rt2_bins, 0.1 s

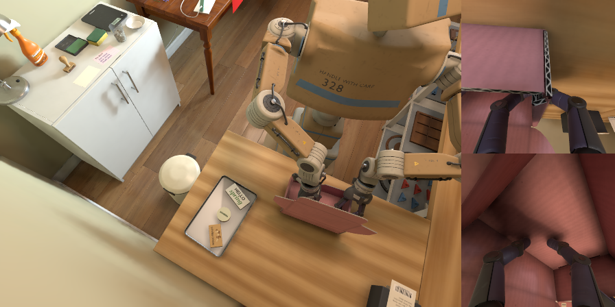R 465 -12 780, 24 25 -94, -72 70 1, 27, tips 0 -21 146, 0 23 147. L 462 124 787, 54 -4 -84, -1 100 -5, 3, tips 0 8 143, 0 -11 143. Base. Camera 754 -232 1723, -41 -13 -90, -29 96 -1

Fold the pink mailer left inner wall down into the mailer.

0 128 128 128 128 128 128 196 128 128 128 128 128 128 128 128 128 128 128 128 255 128 128 128 128 128 128 140 119 132
